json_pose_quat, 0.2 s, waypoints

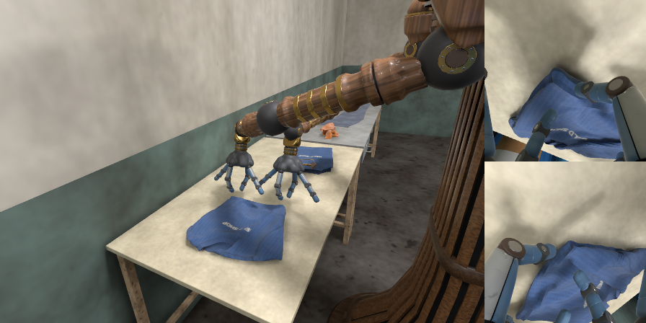R 526 -72 882, 2 31 -95, 27 91 30, 45, tips 0 -33 179, 146 0 157, 0 32 179, -146 0 158. L 757 -59 881, 2 31 -95, -27 -91 -31, 46, tips 0 33 179, 146 0 158, 0 -32 179, -144 0 159. Base. Camera 209 926 1492, 42 -82 -39, -90 -44 -6
{"right": {"position": [0.526, -0.072, 0.882], "rotation": [0.010, -0.135, -0.978, -0.156], "gripper": 0.045, "thumb": [0.000, -0.033, 0.179], "index": [0.146, 0.000, 0.157], "middle": [0.000, 0.032, 0.179], "ring": [-0.146, 0.000, 0.158]}, "left": {"position": [0.757, -0.059, 0.881], "rotation": [0.158, -0.978, 0.136, 0.011], "gripper": 0.046, "thumb": [0.000, 0.033, 0.179], "index": [0.146, 0.000, 0.158], "middle": [0.000, -0.032, 0.179], "ring": [-0.144, 0.000, 0.159]}, "base": [0.000, 0.000, 0.000]}

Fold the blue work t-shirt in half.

{"right": {"position": [0.525, -0.071, 0.897], "rotation": [0.012, -0.136, -0.981, -0.137], "gripper": 0.054, "thumb": [0.000, -0.037, 0.179], "middle": [0.000, 0.037, 0.179]}, "left": {"position": [0.757, -0.058, 0.897], "rotation": [0.140, -0.981, 0.136, 0.011], "gripper": 0.055, "thumb": [0.000, 0.038, 0.179], "middle": [0.000, -0.037, 0.179], "ring": [-0.146, 0.000, 0.158]}}
